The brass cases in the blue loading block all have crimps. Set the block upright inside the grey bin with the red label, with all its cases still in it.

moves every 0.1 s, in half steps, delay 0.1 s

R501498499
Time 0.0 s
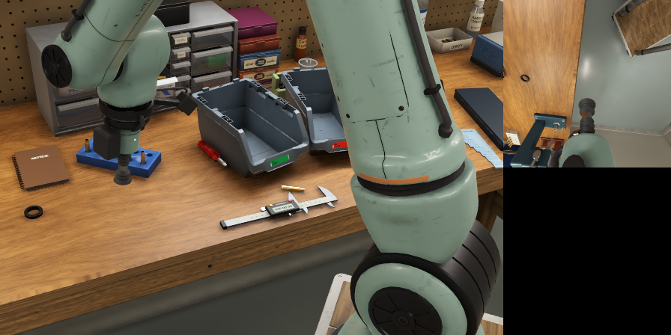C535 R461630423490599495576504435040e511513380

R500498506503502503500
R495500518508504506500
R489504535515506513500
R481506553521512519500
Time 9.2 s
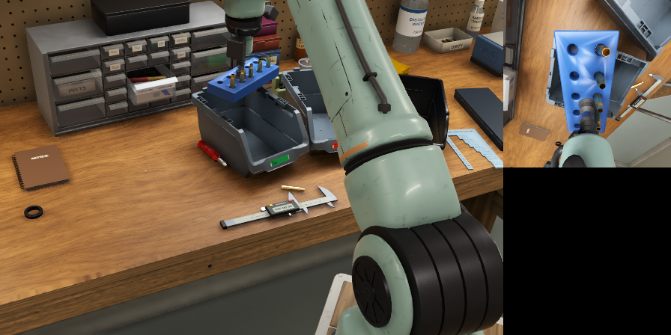C535 R503639525499600500594501467000e519552441

R567496516500466500500
R569498518500466500500
R567498516501464499500
R569500515501464499500
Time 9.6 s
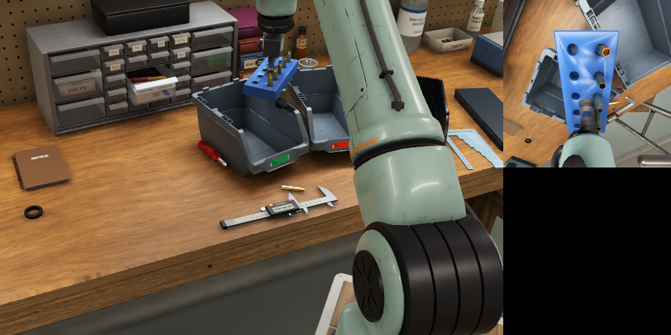C535 R518639530499600499600501493000e529552444

R569500515500464500500
R567500516500466500500
R567498516500466500500
R566500515501466501500
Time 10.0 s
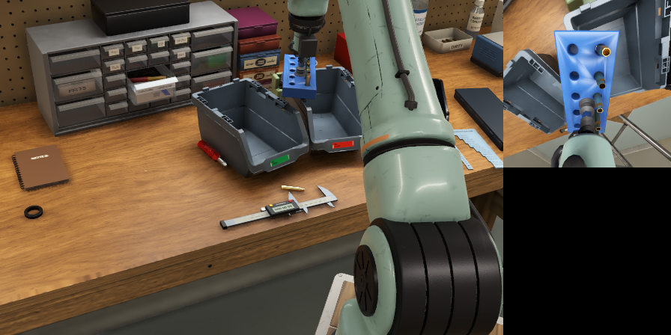C535 R533640533500600500598500521000e538554446

R562502513501468501500
R549502511501472499500
R535500508501482499500
R523500503500490500500
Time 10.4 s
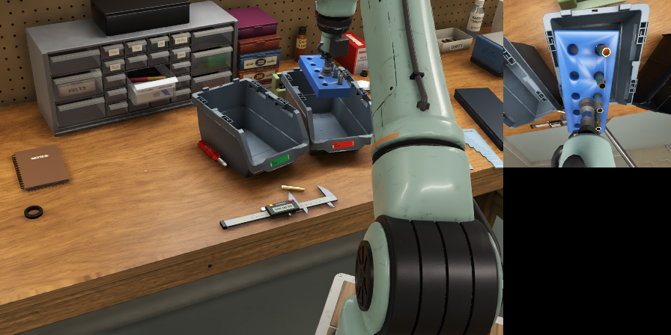C535 R546641537500600500590500544000e546557449

hold
R501498499500498500500
R500496497
hold
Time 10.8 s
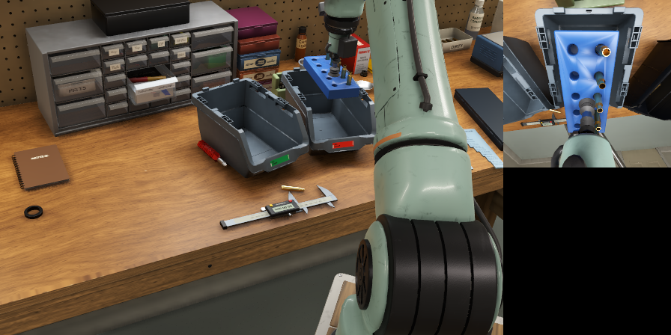C535 R549642537500600499587501549000e548558449

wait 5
R499514501
R500534506
R501554507
R501568507503498500500
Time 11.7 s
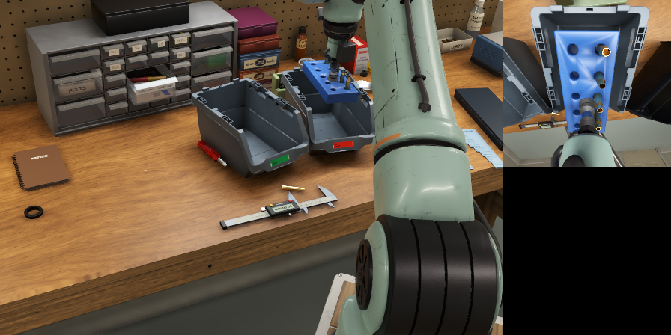C535 R549646538500600499587501549000e548561451

R500576506
R501574501e504544519
R501566499e505540514
R501554499
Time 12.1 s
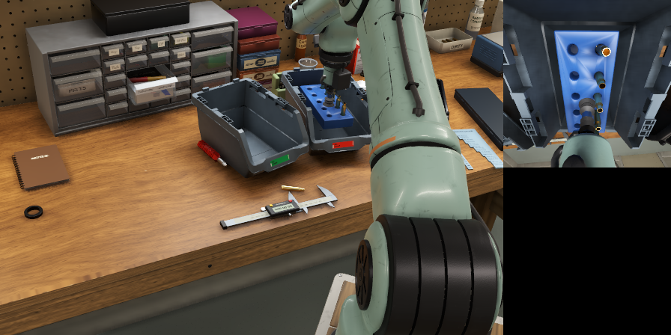C535 R549662540500600500587500550000e548571455

R500542500
R500534500
R500524500
R501514501
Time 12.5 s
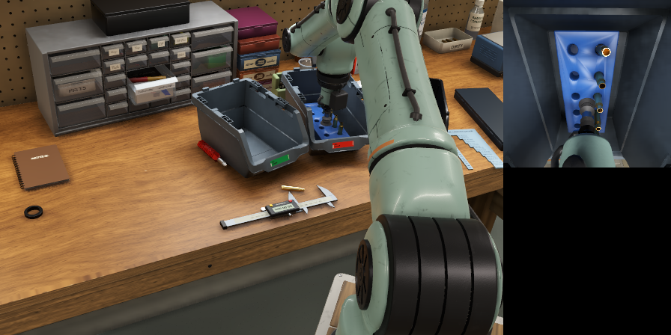C535 R549673540500600500587500549000e548578457

R500504500
R500500497
R500500497
hold
R500500497500500500530
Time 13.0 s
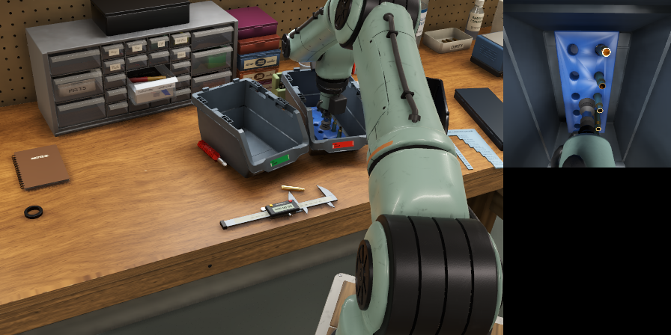C535 R549675540500600500587500549000e548580458

hold
R500494497
R500482497
R501462499
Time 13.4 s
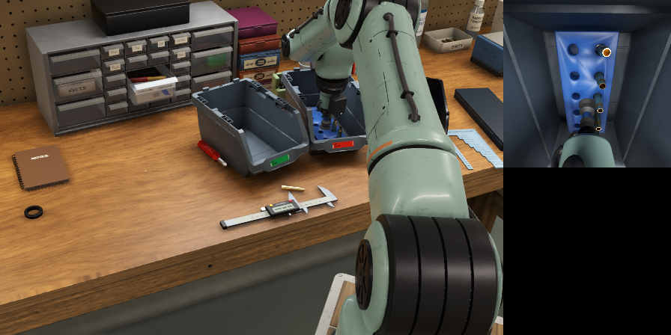C535 R548675540500600500587500549040e548579458

R501434499
R500412497503500500500
R502404493510500499500
R502404490518500499500
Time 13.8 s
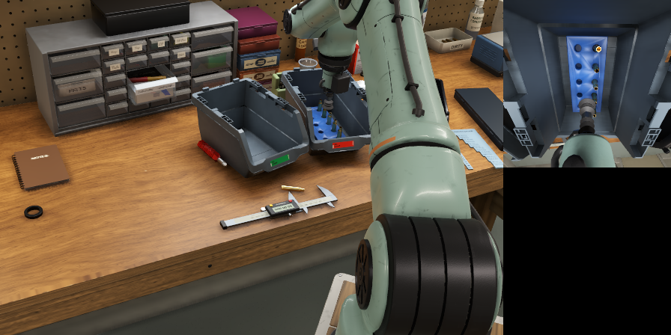C535 R548660540500600502587499549040e548571455

R500416483525500501500
R501430475531500501500
R502442468534500501500
R504450463535500500500
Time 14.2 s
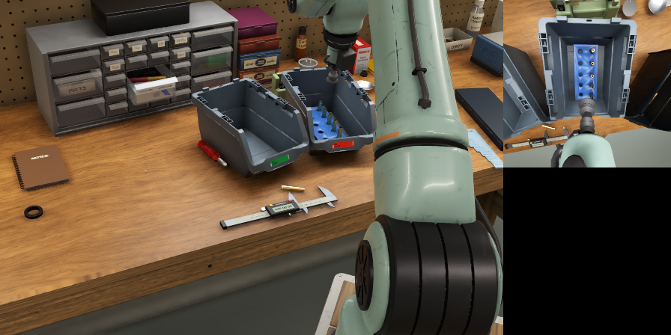C535 R548643536500597523587489548040e547550445

R501458460535500500500
R501462458534500501500
R501472463525500501500
R501482472518500499500
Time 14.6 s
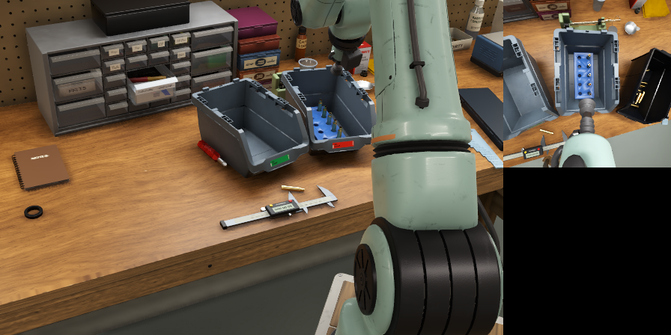C535 R548635528500588547587477544040e541534432

R500490483511500500500
hold
hold
hold
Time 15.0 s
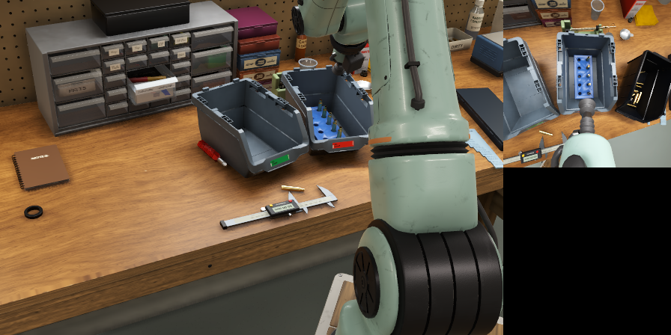C535 R548633525500585553587474542040e538531427

hold
hold
hold
hold
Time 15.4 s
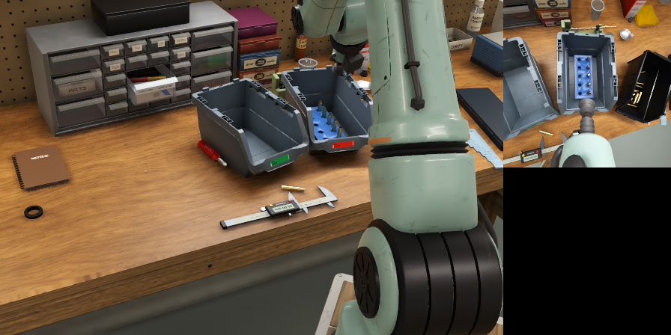C535 R548633525500585553587474542040e538531427

hold
hold
hold
hold
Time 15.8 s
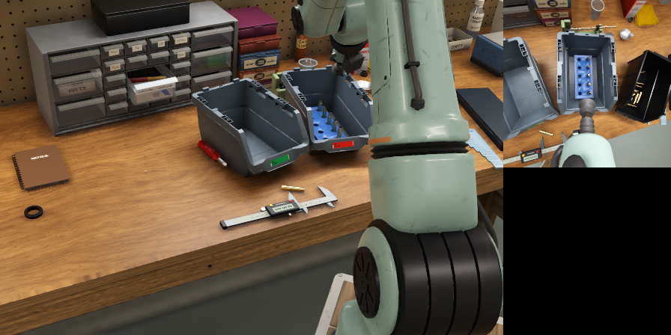C535 R548633525500585553587474542040e538531427

done
